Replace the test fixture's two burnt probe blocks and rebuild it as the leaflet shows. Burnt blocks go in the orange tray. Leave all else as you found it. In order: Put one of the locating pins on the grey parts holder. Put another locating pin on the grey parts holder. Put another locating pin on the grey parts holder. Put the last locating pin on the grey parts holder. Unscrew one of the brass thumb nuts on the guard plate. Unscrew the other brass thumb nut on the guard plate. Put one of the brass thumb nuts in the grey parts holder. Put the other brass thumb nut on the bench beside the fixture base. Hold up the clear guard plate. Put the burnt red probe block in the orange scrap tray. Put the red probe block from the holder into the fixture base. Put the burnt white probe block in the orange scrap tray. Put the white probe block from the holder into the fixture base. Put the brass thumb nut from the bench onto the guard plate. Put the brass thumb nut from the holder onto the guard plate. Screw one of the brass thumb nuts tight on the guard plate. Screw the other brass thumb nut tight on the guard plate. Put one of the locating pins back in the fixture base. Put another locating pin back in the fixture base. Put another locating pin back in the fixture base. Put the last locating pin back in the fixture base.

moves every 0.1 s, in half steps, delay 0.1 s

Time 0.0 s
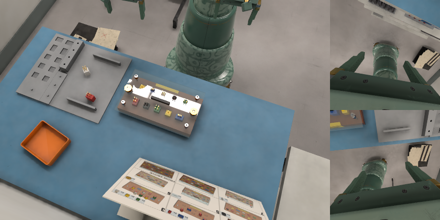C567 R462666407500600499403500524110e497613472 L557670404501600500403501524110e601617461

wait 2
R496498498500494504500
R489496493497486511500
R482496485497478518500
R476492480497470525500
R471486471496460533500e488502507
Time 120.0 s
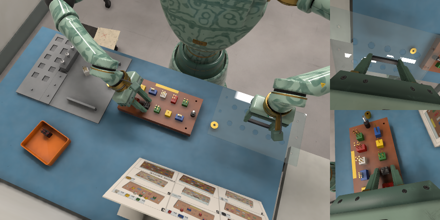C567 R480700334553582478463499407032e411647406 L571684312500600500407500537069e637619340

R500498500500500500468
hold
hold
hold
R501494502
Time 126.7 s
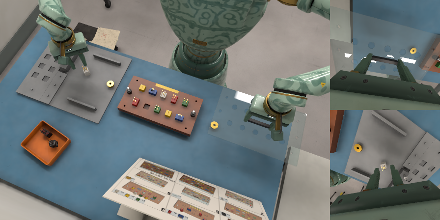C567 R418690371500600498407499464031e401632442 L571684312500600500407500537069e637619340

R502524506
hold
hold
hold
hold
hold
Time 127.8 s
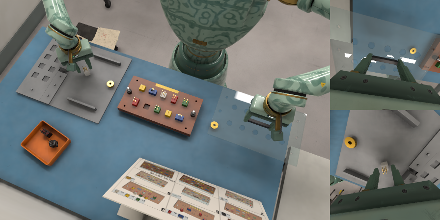C567 R419703373500600501407501464034e401634442 L571684312500600500407500537069e637619340

R500518500
R500508503
R500502503
hold
hold
R501498502500500500466
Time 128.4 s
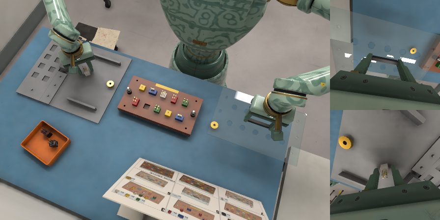C567 R419706373500600501407501463034e401634442 L571684312500600500407500537069e637619340

hold
hold
R500500500
R500490500
R500472500
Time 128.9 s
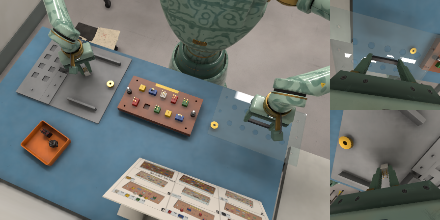C567 R419705373500600501407501463019e401634442 L571684312500600500407500537069e637619340

R500454500
R501440502
R511432495500496500500
R532428480500488500500
R556444465503480500500 L501498502
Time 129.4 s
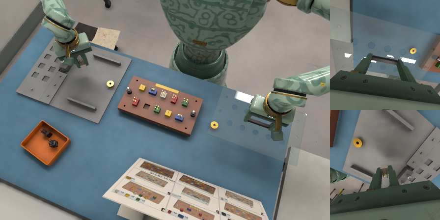C567 R420691372500600500408500461019e401632443 L571684312500600500407500537069e637619340

R577472453501472502500
R586492448500468500500
R588498447499466498500
R588500447499466498500
R588500447499468498500
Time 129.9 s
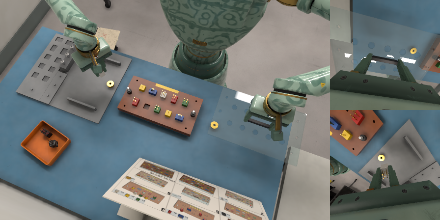C567 R442685358499600501422500437019e403628422 L571684312500600500407500537069e637619340

R587500446499468498500
R588498444499466498500
R588498447499466498500
R588500447497468500500
R583502451497470500500
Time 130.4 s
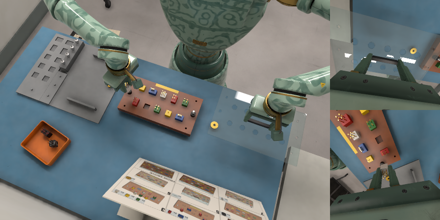C567 R465685343499600502446501416019e414627397 L571684312500600500407500537069e637619340

R570502457499474498500
R550508470499480498500
R526518484
R508518494497496500500
hold
